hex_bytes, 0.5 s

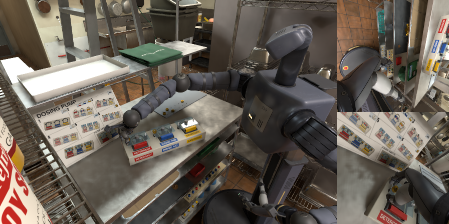R -228 669 745, 0 100 0, -53 0 85, 30, tips 16 25 124, 24 69 125, 6 71 125, -10 41 65, -22 39 58. L 334 719 492, -4 5 100, 51 -86 7, 96, tips 15 12 123, 21 -106 124, 4 -106 125, -13 -107 122, -28 -104 102. Base. Camera 771, -1 56 83, 100 1 0

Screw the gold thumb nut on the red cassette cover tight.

6939898007DE7F4804B3D8008008008008008008017FD80580080181A80C7F7814800800800800800800000800800800800800800800800800800800800800800800800800800
